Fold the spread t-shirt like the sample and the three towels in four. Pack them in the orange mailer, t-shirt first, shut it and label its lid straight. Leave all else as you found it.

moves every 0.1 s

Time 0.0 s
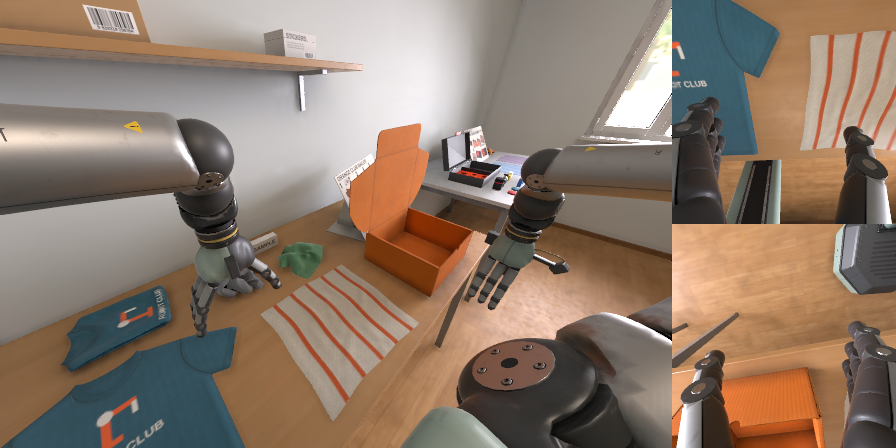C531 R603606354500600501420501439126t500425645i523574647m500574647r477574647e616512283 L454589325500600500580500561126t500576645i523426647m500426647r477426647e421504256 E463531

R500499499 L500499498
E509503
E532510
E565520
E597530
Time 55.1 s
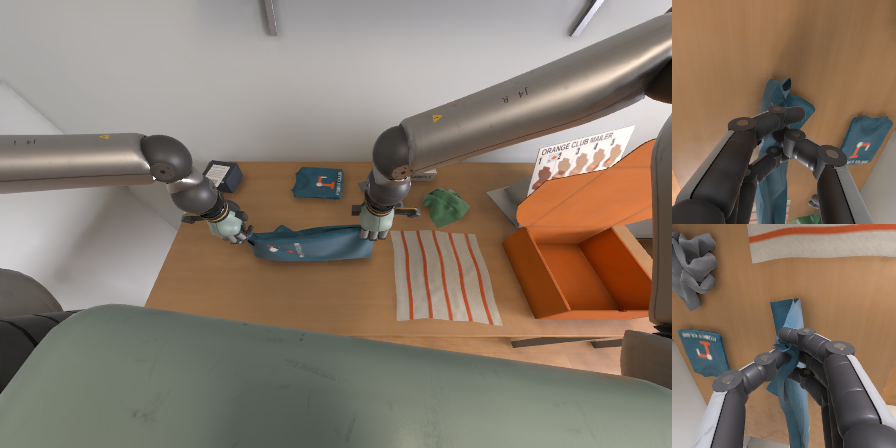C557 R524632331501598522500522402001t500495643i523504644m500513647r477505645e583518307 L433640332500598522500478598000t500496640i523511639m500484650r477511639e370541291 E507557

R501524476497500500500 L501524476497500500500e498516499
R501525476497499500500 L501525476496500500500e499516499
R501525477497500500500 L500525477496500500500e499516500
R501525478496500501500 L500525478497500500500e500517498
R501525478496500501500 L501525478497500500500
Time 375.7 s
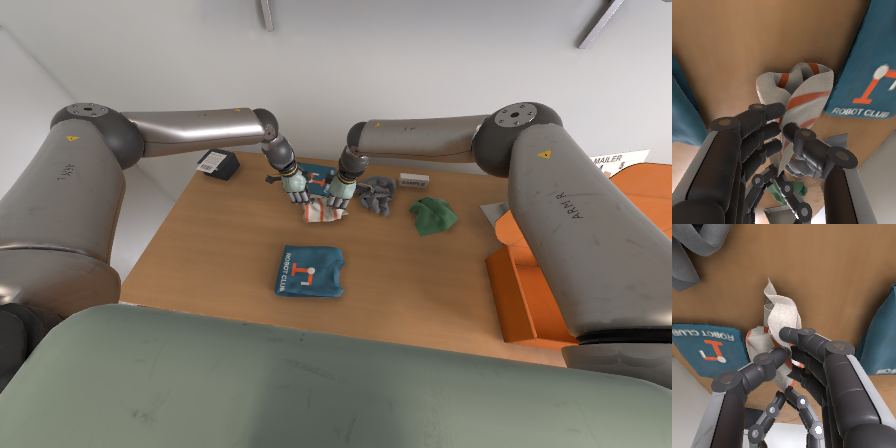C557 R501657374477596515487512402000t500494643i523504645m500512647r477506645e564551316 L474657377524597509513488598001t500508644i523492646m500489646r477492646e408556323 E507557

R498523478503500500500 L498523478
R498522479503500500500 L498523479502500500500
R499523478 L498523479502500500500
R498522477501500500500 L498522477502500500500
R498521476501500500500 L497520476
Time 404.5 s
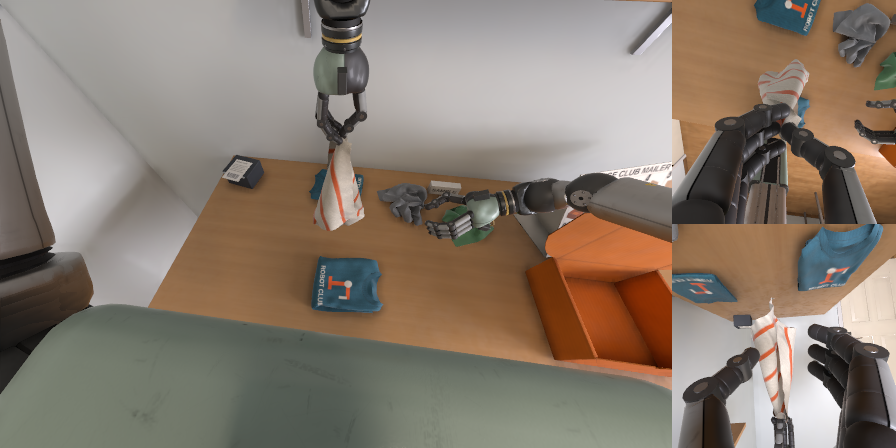C557 R567626337414550511487500401052t500464645i523534647m500534647r477534647e641549259 L503572353500600500600500501000t500506643i523497645m500489647r477496645e440489308 E507557

hold
hold
hold
L498502503500502500500
L498505509500504500500
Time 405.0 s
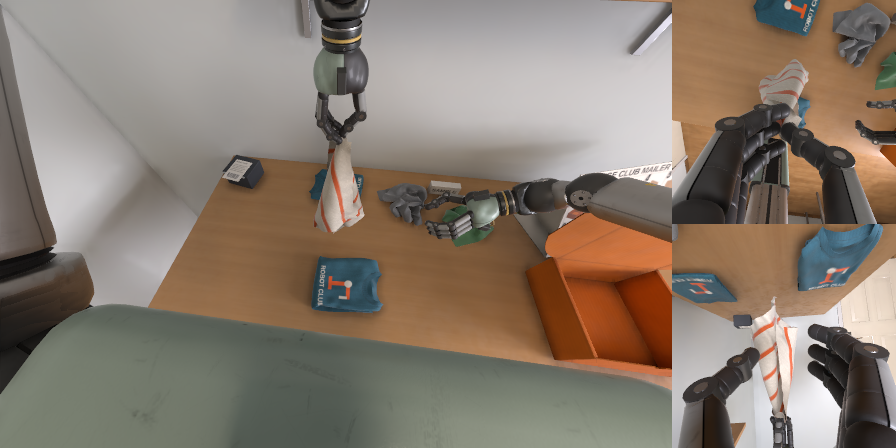C557 R567625337414550511487500401052t500464645i523534647m500534647r477534647e641550259 L503572354500600500600500499000t500505643i523497645m500489647r477496645e441490308 E507557

L498508512500505500500
L498510513500506500500
L498513511500507500500
L499516507501509500500
L499520502501512500500
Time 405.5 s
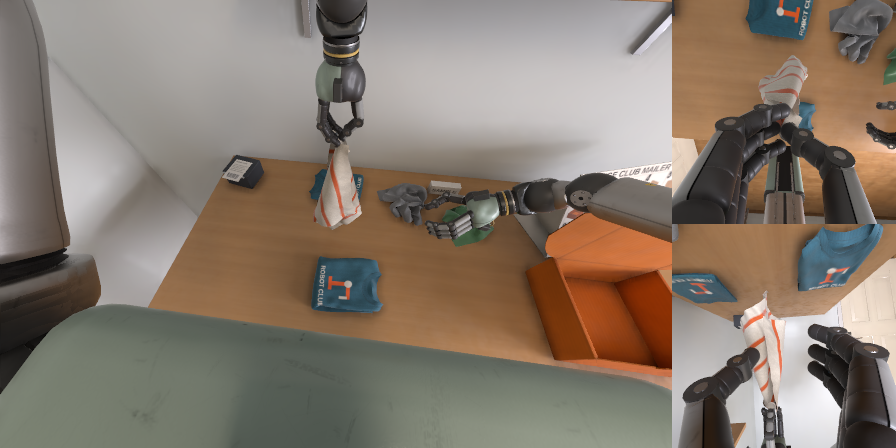C557 R567626337414550511487500401052t500464645i523534647m500534647r477534647e641549259 L502580360500600500599500485000t500505643i523497645m500489647r477496645e444493311 E507557

L500521497500515500500
L501518494500516499500
L502514492501516499500
L503509488501515500500
L504505483500515500500
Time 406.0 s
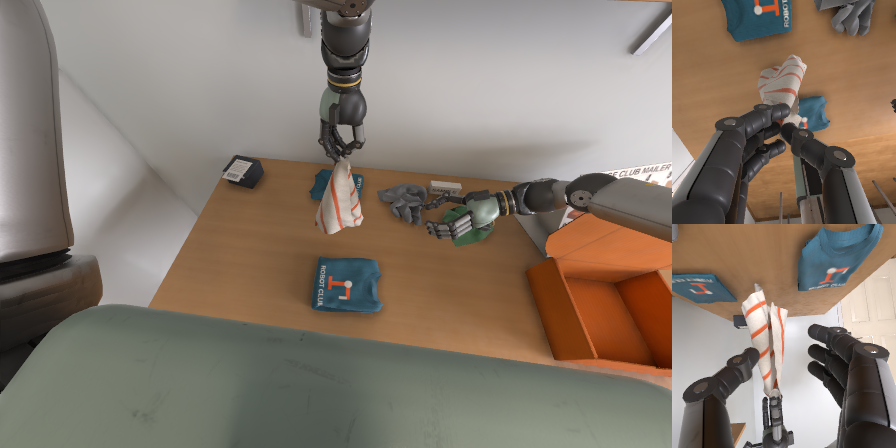C557 R567626337414550511487500401052t500464645i523534647m500534647r477534647e641549258 L504588356500600500590500457000t500505643i523497645m500489647r477496645e443495312 E507557

L504502480500515500500
L503501479500513500500
L502500481500510500500
L501499486500507499500
L500499492500504499500
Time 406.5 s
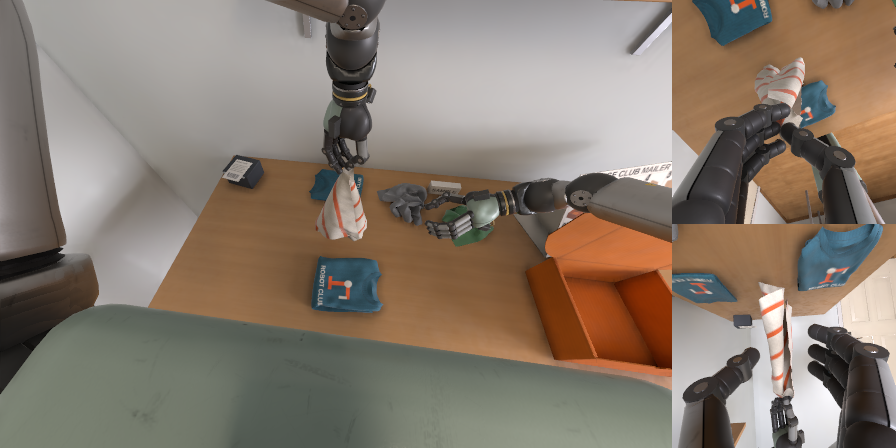C557 R567626337414550511487500401052t500464645i523534647m500534647r477534647e641550259 L506589348500600500580500440000t500505643i523497645m500489647r477496645e442493311 E507557

hold
hold
hold
hold
hold
